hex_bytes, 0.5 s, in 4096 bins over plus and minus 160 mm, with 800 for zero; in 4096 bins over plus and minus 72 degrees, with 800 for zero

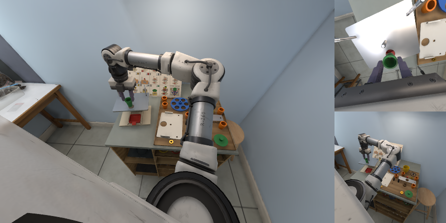R -212 400 456, 0 100 0, 100 0 -6, 40. Base. Camera 1401, 0 74 67, 100 0 0

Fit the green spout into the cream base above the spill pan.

81280B8407F3810801B58800800800
